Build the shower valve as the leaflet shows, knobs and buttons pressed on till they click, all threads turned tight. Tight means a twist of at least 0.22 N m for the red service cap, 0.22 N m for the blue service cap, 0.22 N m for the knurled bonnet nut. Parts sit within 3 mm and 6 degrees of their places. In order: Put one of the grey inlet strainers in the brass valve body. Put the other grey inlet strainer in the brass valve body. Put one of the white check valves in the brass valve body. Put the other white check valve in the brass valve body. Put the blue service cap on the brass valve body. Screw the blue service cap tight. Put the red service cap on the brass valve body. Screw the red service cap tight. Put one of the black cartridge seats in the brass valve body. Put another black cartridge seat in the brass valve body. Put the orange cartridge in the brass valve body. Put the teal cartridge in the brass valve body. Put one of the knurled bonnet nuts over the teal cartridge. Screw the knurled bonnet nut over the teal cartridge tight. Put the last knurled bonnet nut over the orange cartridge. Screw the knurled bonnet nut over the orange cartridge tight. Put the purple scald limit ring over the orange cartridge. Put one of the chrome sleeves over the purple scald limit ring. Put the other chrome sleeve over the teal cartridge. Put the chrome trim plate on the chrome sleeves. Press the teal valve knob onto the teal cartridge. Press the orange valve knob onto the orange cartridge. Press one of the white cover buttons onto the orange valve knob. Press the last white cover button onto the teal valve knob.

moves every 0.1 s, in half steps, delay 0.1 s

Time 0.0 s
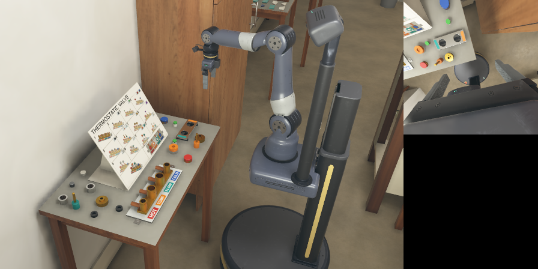C536 R514742684501600500532500595110e582665637

hold
B502503500
B506510500
R500500498 B511521500
B517531500
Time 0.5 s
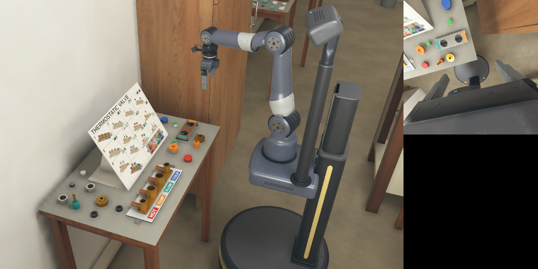C536 R512742682501600499532500595110e580665635

B522539500
B526545500
B529551500
B531555499
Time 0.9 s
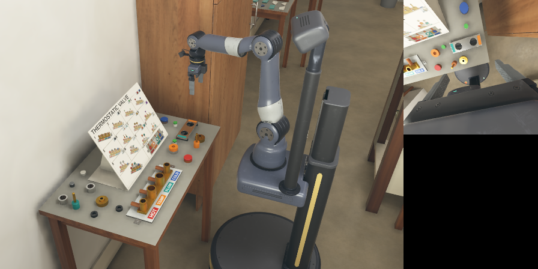C536 R497742668501600499532500595110e566665623

B531557499
B530555500
B530554500
B528550500
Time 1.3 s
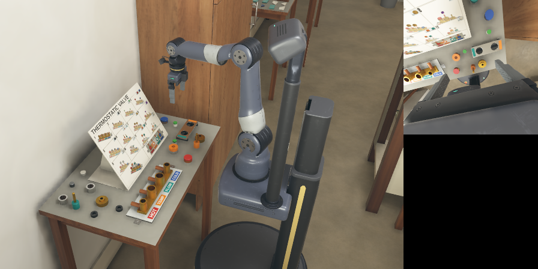C536 R476742649501600500532500595110e545665604

B524542500
B520535500
B515527500
B509517500
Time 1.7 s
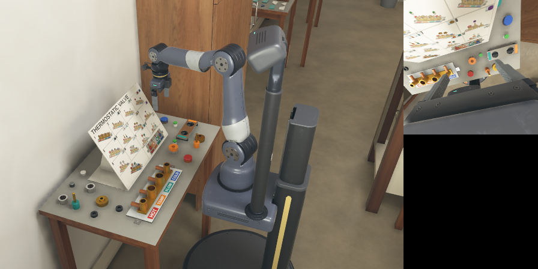C536 R460742636501600500532500595110e529665589

hold
hold
hold
hold
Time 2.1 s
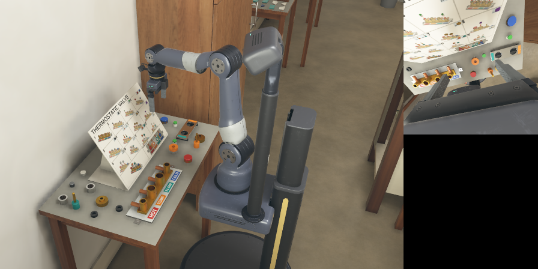C536 R458742634501600500532500595110e525665586

hold
R496512533501484504460
R491528570501466506460
R486542595499452508460
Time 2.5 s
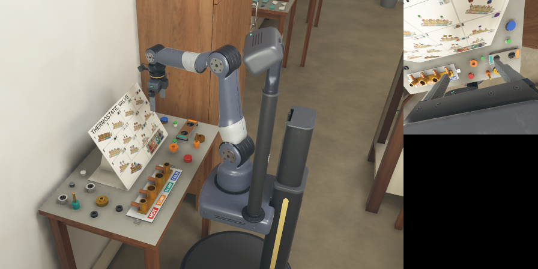C536 R457744639499600500524501597103e524665587

R484550605499446510460
R483554611499444510460
R481556614497442510460
R477558612495442511466
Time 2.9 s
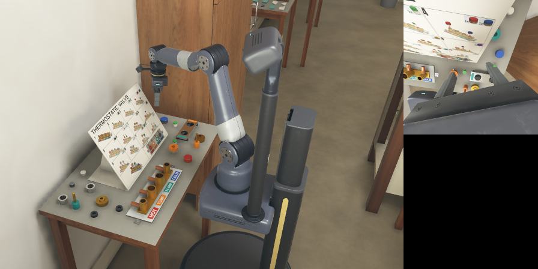C536 R453755661493600496483503598067e515671602

R474560606495448511500
R464564596495456511500
R451570585495464511500
R432576566496480513500
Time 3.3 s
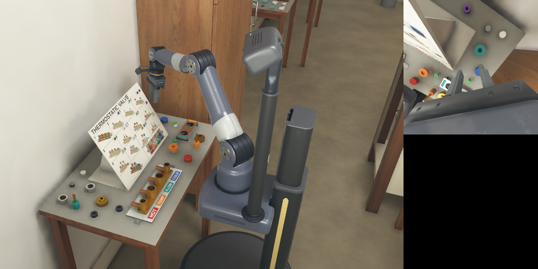C536 R446769684488598487448505585038e504686624

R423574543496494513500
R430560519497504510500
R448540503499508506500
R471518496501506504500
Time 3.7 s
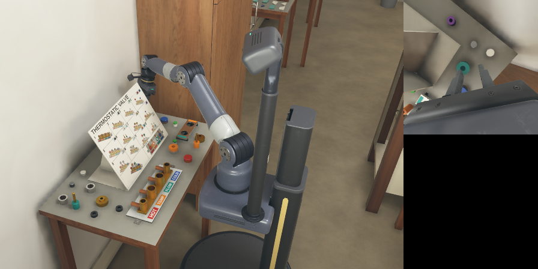C536 R431784692481597483445504583038e494706637

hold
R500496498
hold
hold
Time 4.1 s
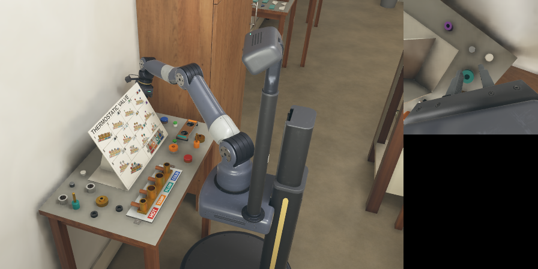C536 R428786692480597484446503584038e492708637

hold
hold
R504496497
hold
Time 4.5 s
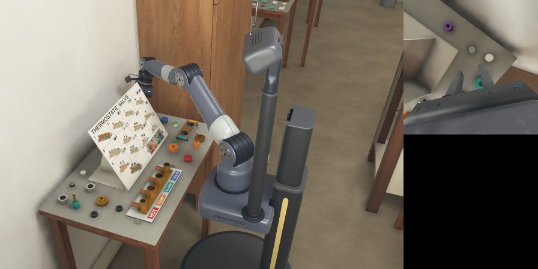C536 R428786691480597484446503584038e492708637

hold
hold
R482508498498504502500
R461518495499508504500
R452524486499512504500
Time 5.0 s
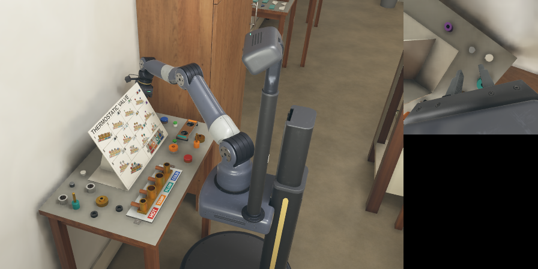C536 R427786691479596483447503585038e492709637

R455526480501514506500
R470534484503512504500
R482542488500508502500
R493544495
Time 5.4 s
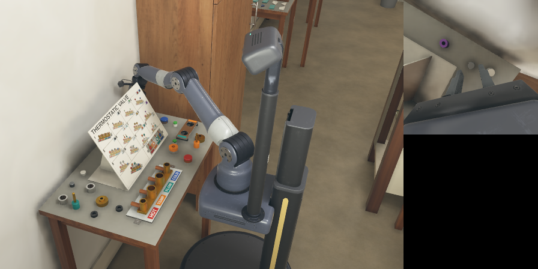C536 R418793688475596486455501589038e487712636

R500540498
R502524500
R502506500
hold
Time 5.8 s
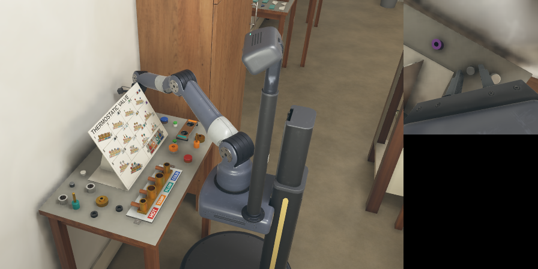C536 R417801688474596486456502590038e486716637

hold
R502498500502500500472
hold
hold
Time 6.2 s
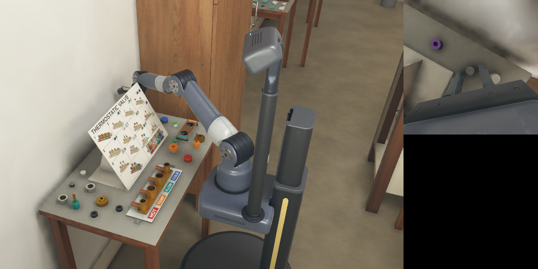C536 R417801688474596486456501590034e486716637

hold
hold
hold
R504492497
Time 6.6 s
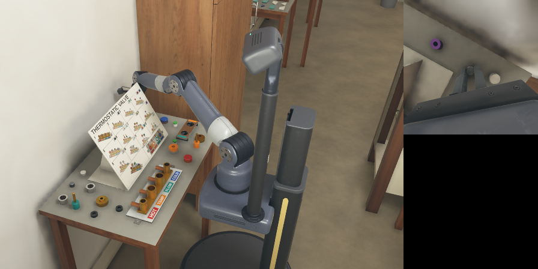C536 R417801688474596487456501590018e486716637

R512470498498498500500
R524446501498494500500
R557444501498486500500
R588450496496480499500
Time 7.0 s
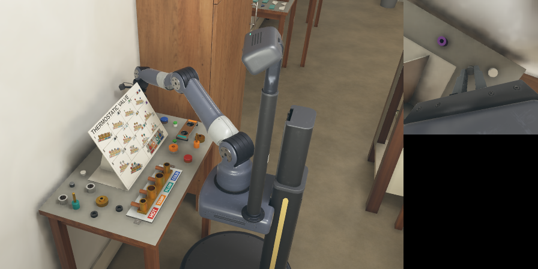C536 R419795688474596485455502589018e488712636

R609458487496478497500
R614462477497478496500
R613460457499482496500
R606462433501488494500
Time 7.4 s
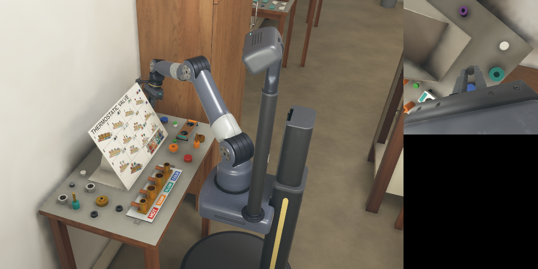C536 R444785685479595479440504580018e500698634

R587468412501492494500
R571472394501494496500
R547480381
R527488373502498498500
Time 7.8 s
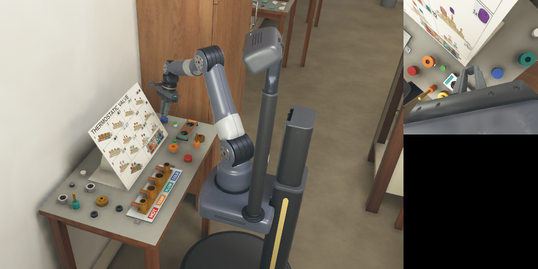C536 R460779668482596479436505577018e512680619

R511494369
R501498369500500500500
R493500372
R489502372498500502500
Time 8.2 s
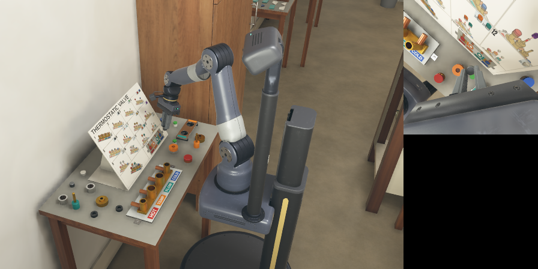C536 R464777637483597481436504576018e519669601

R487504373
R485504371498498502500
R483504373
R481504371500500502500
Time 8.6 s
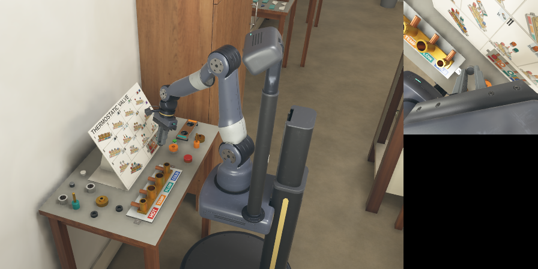C536 R462778609482597481435503576018e524665587

R481504371
R481504373499500504500
R479506376
R479506374
